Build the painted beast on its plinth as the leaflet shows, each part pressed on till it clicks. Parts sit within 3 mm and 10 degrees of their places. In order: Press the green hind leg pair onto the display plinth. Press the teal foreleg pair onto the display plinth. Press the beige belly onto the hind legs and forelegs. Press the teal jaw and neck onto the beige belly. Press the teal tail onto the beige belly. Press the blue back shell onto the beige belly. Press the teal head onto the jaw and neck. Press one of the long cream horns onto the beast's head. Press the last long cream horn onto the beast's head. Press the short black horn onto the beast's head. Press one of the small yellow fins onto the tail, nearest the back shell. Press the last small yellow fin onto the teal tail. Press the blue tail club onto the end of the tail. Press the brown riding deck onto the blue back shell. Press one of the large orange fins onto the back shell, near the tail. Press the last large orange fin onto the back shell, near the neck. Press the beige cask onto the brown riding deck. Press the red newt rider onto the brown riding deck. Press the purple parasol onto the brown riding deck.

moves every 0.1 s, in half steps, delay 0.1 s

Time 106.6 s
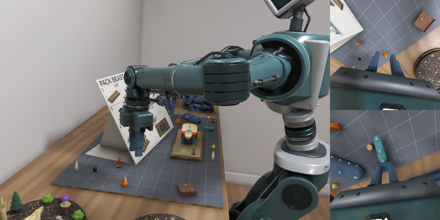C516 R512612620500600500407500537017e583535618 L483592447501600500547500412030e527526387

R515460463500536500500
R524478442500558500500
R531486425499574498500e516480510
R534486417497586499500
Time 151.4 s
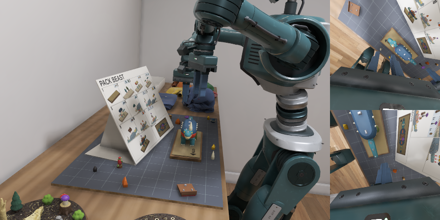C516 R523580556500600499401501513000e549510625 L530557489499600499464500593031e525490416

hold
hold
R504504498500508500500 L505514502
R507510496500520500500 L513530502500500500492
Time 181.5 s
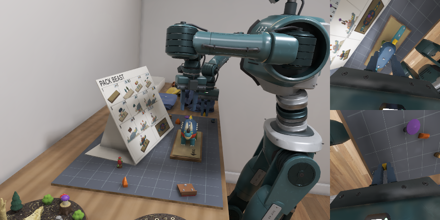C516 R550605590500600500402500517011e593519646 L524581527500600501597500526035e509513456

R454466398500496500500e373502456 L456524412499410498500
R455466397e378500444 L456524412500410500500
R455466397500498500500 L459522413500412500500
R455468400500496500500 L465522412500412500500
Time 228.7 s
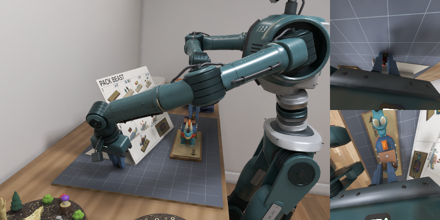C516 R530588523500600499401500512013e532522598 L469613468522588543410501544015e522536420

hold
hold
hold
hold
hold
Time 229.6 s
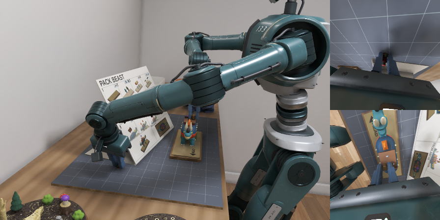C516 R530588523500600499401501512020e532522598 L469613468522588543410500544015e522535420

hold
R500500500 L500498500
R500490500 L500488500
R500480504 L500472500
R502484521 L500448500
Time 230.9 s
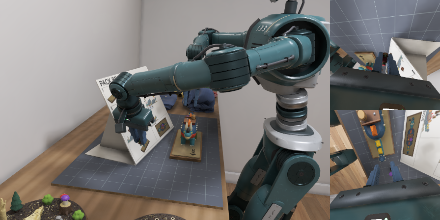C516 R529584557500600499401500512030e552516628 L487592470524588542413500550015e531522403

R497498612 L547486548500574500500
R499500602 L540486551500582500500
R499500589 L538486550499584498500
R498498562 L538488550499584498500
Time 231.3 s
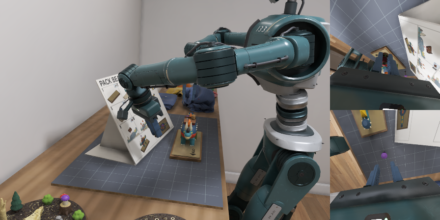C516 R529584581500600499401500513030e573515641 L499589480541588524450500587015e524522412

R499498537 L538488550500584500500
R499500519 L538486550500584500500
R498500505500502500500 L538486550500584500500
R500500500 L539486549500584500500e475486583
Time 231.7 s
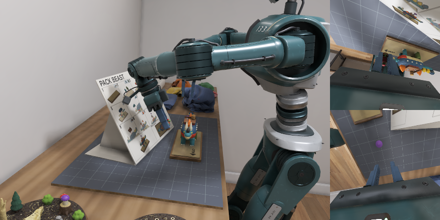C516 R528583591500600500401500513030e580515644 L507586491547588493513500599015e515522429

L539486549500584500500e479482585
L538486552502584499500e485484584
L538486552502584499500e491470586
L538486550501584502500e496462588
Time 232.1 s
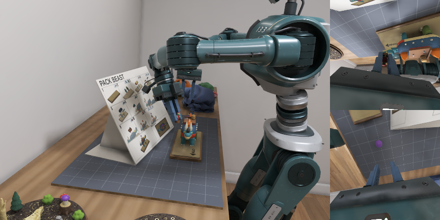C516 R528584591500600499401500514030e580515644 L515583502534588466571500571015e510519448

L538488550501584502500e503452589
L536488547500578500500e509458581
R500500500 L531490542499568498500e510476562
L523500531501550497500e509490543
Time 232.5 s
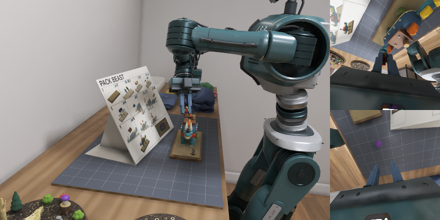C516 R528583591500600500401500514030e580515644 L523580513507588453599501515015e510509467

L515512519502534499500e507504530
L506522508
L503526501500504500500
L500518500
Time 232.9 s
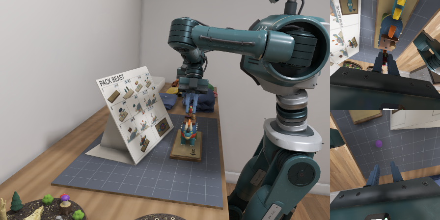C516 R528584591500600500401500514030e580515644 L527582518494588453599500487015e511510474

L500508500
hold
hold
hold
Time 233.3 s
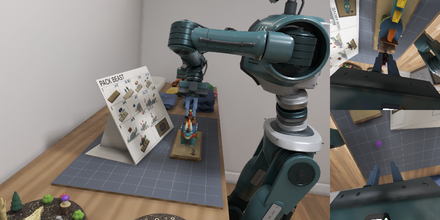C516 R528584591500600500401500514030e580515644 L527584517494588453599500487015e512511475

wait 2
L500502500500502500500
L500506500503504501500
L501508502
L500508500500500500500
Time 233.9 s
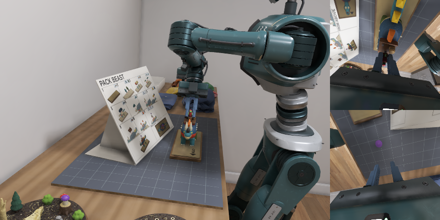C516 R528584591500600500401500514030e580515644 L527585518493589454599500485015e511511475

L500508500
L500508500
L500506500
L500506500
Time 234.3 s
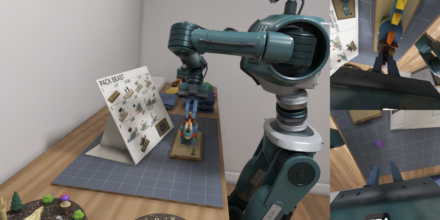C516 R528584591500600500401500514030e580515644 L527587518493588454599500486015e512512475

hold
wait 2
L499510498
L499516498
L498520496
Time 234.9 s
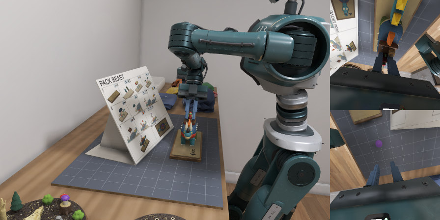C516 R528583591500600500401500514030e580515644 L527587517493588453599500486015e512513475

L499524494
L499526494
L499524494
L499514498
L500504500
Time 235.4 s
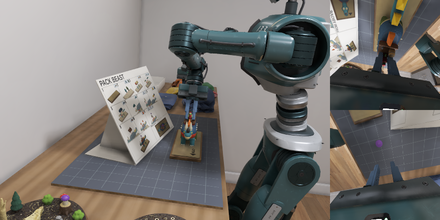C516 R529584591500600500401500514030e580515644 L527587517493588453599500485015e512513476

L500498500
L500494500
L500492500
hold
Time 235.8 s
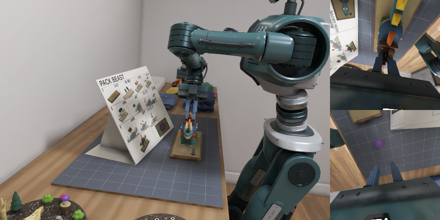C516 R528584591500600499401500514030e580515644 L527587517493588454599500486015e512513475

hold
hold
hold
L501500502
L501504502500500500510
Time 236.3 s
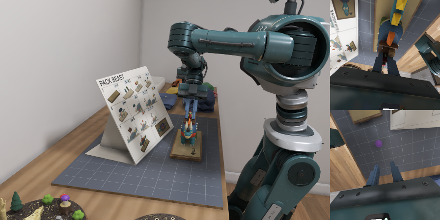C516 R528583591500600500401500514030e580515644 L527587517493588454599500486015e511512475

L500504500500500500507
hold
hold
L500498500
L500488500
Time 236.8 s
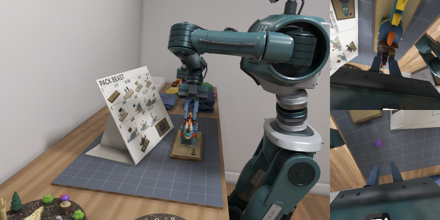C516 R528584591500600500401500514030e580515644 L527587518493588454599500486022e512513475

L500472500
L500450500
R501502497 L500432500500500500508e502446490
R500508491 L502438490504500498500e501448479
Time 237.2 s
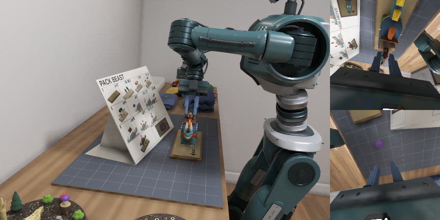C516 R528584591500600500401500514030e580515644 L527581518493588454599500486022e511509474

R501518481500500500505 L500458475508500498500
R503536462 L499494451514500497500
R502550447 L497524429521500498500
R501548450e450514477 L497542411525500496500
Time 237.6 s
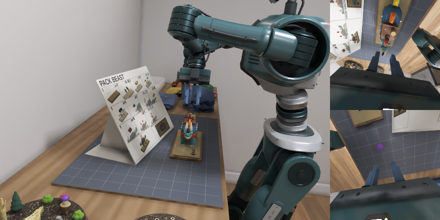C516 R529588586500600499401500514035e576516642 L527572512494591460599500485030e511501464

R502540461e460512480 L499550403529500494500
R501532477 L501554398531500495500
R502524490 L499554399531500495500
R501512497 L499548408527498495500
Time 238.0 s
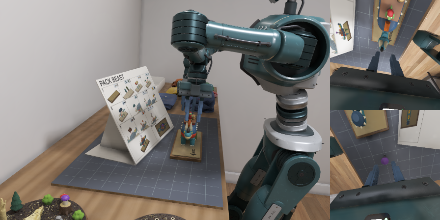C516 R529597578500600500401500514035e568520638 L527583491497598481599500485030e514507431

R500506500 L501542420523498497500
L500528444517500498500
L498516465510500497500
L498508483
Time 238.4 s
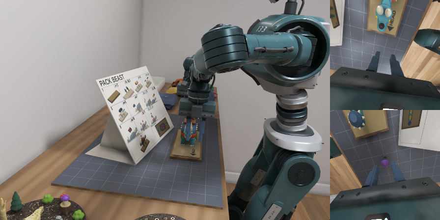C516 R529599577500600499401500514035e568521638 L527591474500600499599500486030e530513404

L500504496500500500500
L500500500
hold
hold
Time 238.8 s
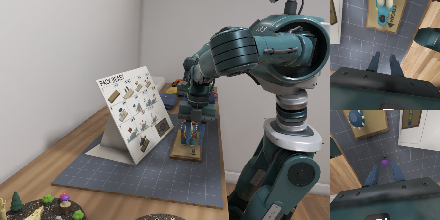C516 R529599577500600499401500514035e568521638 L527592472500600501599500486030e533514401

hold
R500516500502498499500
R500532500
R500532500
R502524499
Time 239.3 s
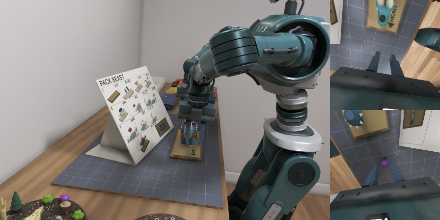C516 R529603577500600500401500513035e567522637 L527592472500600501599500486030e533514401

R500514500
R500506500
hold
R500500500500500500465
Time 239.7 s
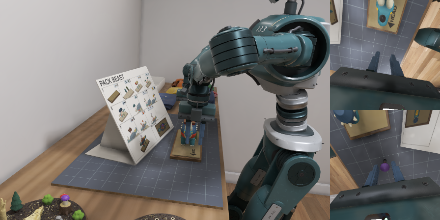C516 R529606577500600500401500513035e566524637 L527592472500600501599500486030e533513401

hold
hold
hold
hold
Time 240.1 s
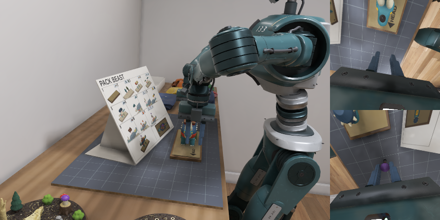C516 R529606577500600500401500513024e566524637 L527592472500600501599500486030e533513401

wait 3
R500486500
R500470500
R502446499
R501428497
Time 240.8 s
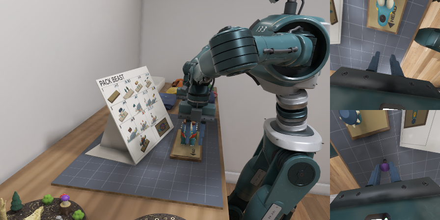C516 R529603577500600500401500513024e567523637 L527592472500600501599500486030e533513401

R499428485
R497440463
R494452436e442478467
R490460412 Le498496501
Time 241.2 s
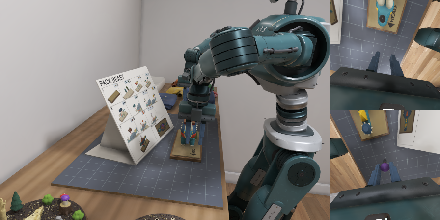C516 R529588573500600500401500513024e565518637 L527592472500600501599500486030e533514401

R489462397
R488462391
R487464389
R487462392
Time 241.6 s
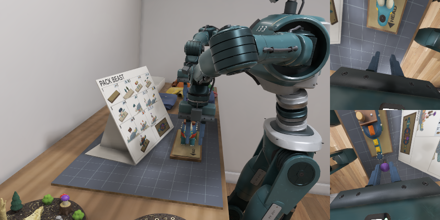C516 R527579552500600500401500513024e547513623 L527592472500600501599500486030e532513401

R489464400
R490472412
R493494438
R495516464
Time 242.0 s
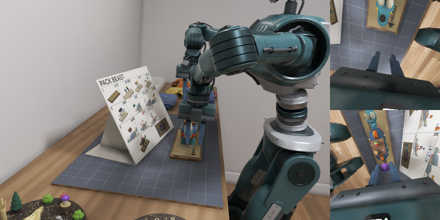C516 R524572529501600500401501513024e534511604 L527592472500600501599500486030e532513401

R499530485
R500530496
R500520500
hold
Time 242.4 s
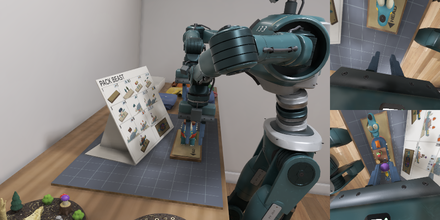C516 R524577524500600499401501513024e532513599 L527592472500600501599500486030e532513401

hold
hold
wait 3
R500504500498498501500
R499506498
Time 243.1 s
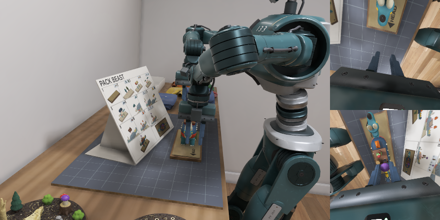C516 R524578524500600499401500513024e532514599 L527592472500600501599500486030e532513401

R500506500
R500506500
R500506500
R500508500
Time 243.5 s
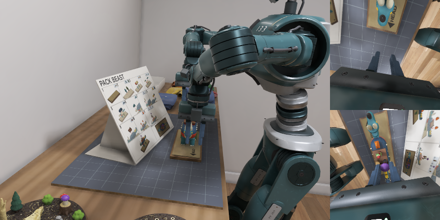C516 R524579524500600499401500512024e532515599 L527592472500600501599500486030e532513401

R500508500
R500506500
R500504500
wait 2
R500510500
R500518500
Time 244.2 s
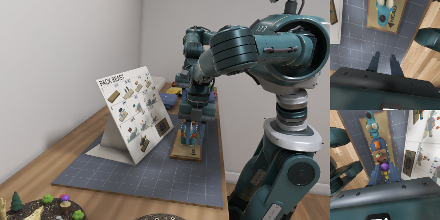C516 R524580524500600499401500512024e532515599 L527592472500600501599500486030e532513401

R500524500
R501530502
R499532503
R499528503
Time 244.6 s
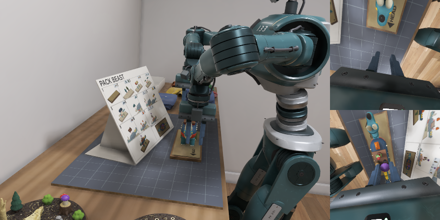C516 R524580524499600498401499512024e532516599 L527592472500600501599500486030e532513401

R501516502
R502504504
R501498502
R501494502
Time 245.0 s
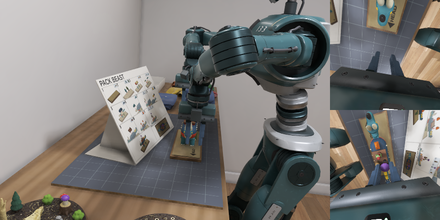C516 R524580524500600498401500512024e532516599 L527593472500600501599500486030e532513401

R501492502
hold
hold
hold
hold
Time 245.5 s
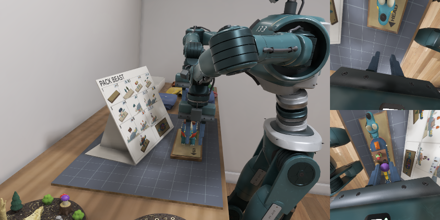C516 R524580524500600499401500512024e532515599 L527592472500600501599500486030e532513401

R499500498
R499504498500500500510
R500502500500500500506
hold
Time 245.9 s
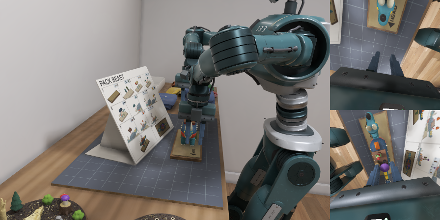C516 R524580524500600499401500512031e532516599 L527592472500600501599500486030e532513401

hold
hold
R502490499
R503476501
R503458505
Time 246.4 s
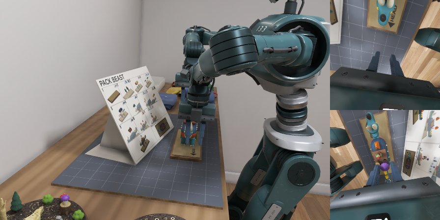C516 R524578524500600499401500512030e532515599 L527592472500600501599500486030e532513401

R503450514
R509458534
R514472558
R519482580
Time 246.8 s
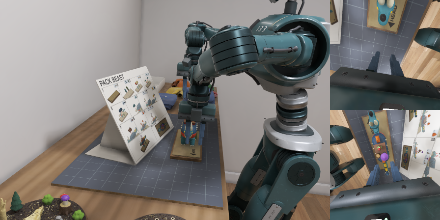C516 R525569530500600499401500512030e534510603 L527592472500600501599500486030e532513401

R522484594
R522486594
R520488582
R513492556e546494546
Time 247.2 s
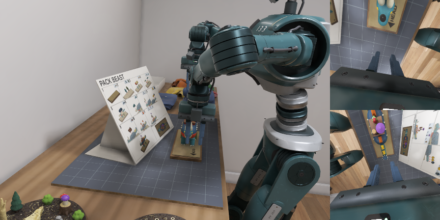C516 R530566550499600498401500513030e546509621 L527592472500600501599500486030e532513401

R508496532e527490522
R503498514e513496511
hold
hold
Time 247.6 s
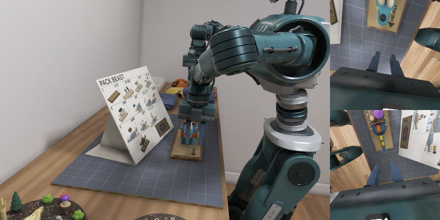C516 R531564556500600499401500512030e553508629 L527592472500600501599500486030e532513401

hold
hold
hold
hold
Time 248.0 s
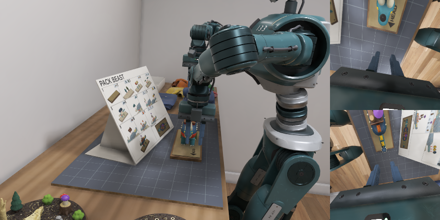C516 R531565556500600499401500512030e553508628 L527592472500600501599500486030e532513401

hold
hold
hold
hold
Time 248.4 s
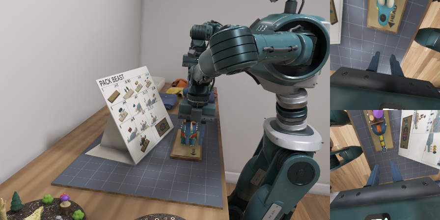C516 R531565556500600499401500512030e553508628 L527592472500600501599500486030e532513401

done
